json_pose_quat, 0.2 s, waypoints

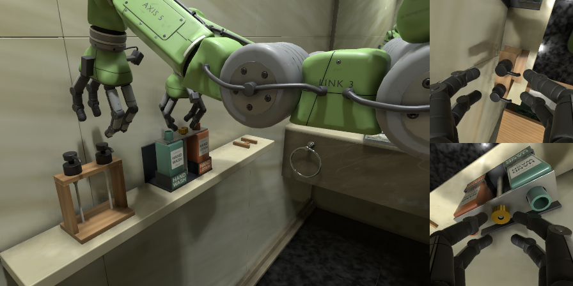R 611 -12 168, 30 -16 -94, 46 89 0, 33, tips 19 -26 146, 18 24 146, -18 22 145, -18 -21 145. L 586 234 232, 31 2 -95, -94 -15 -31, 59, tips 18 37 146, 18 -38 147, -18 -37 147, -18 37 146. Base. Camera 67 532 386, 58 -74 -35, -79 -61 -1
{"right": {"position": [0.611, -0.012, 0.168], "rotation": [0.168, 0.234, 0.957, -0.040], "gripper": 0.033, "thumb": [0.019, -0.026, 0.146], "index": [0.018, 0.024, 0.146], "middle": [-0.018, 0.022, 0.145], "ring": [-0.018, -0.021, 0.145]}, "left": {"position": [0.586, 0.234, 0.232], "rotation": [0.110, -0.751, 0.641, -0.115], "gripper": 0.059, "thumb": [0.018, 0.037, 0.146], "index": [0.018, -0.038, 0.147], "middle": [-0.018, -0.037, 0.147], "ring": [-0.018, 0.037, 0.146]}, "base": [0.000, 0.000, 0.000]}

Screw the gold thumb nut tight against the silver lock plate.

{"right": {"position": [0.612, -0.011, 0.167], "rotation": [0.170, 0.154, 0.973, -0.027], "gripper": 0.032, "thumb": [0.019, -0.024, 0.147], "index": [0.018, 0.024, 0.147], "middle": [-0.018, 0.025, 0.146], "ring": [-0.018, -0.025, 0.146]}, "left": {"position": [0.586, 0.233, 0.232], "rotation": [0.110, -0.751, 0.641, -0.114], "gripper": 0.058, "middle": [-0.018, -0.038, 0.147], "ring": [-0.018, 0.036, 0.146]}}
